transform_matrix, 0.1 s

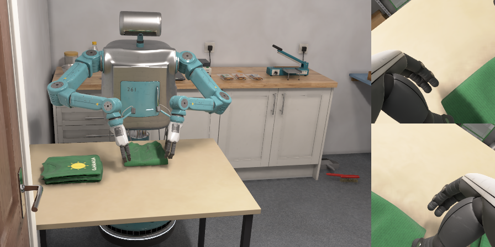R 533 -79 65, -28 21 -94, 96 7 -27, 50, tips 15 14 124, 21 79 125, 4 79 126. L 515 98 67, -25 -19 -95, -97 2 25, 50, tips 15 -14 124, 21 -79 126, 4 -79 125. Base. Camera 2251 -133 856, -92 16 -35, 16 99 5
right matrix: -0.005 0.961 -0.278 0.533 0.975 0.067 0.213 -0.079 0.223 -0.270 -0.937 0.065; gripper: 0.050; thumb: 0.015 0.014 0.124; index: 0.021 0.079 0.125; middle: 0.004 0.079 0.126
left matrix: 0.027 -0.967 -0.252 0.515 -0.981 0.023 -0.193 0.098 0.193 0.252 -0.948 0.067; gripper: 0.050; thumb: 0.015 -0.014 0.124; index: 0.021 -0.079 0.126; middle: 0.004 -0.079 0.125
base: 0.000 0.000 0.000

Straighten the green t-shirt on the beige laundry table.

right matrix: -0.027 0.954 -0.299 0.528 0.970 0.098 0.224 -0.072 0.243 -0.283 -0.928 0.061; thumb: 0.015 0.014 0.125; index: 0.021 0.080 0.126
left matrix: 0.084 -0.959 -0.271 0.516 -0.977 -0.027 -0.210 0.087 0.194 0.282 -0.940 0.061; index: 0.021 -0.079 0.125
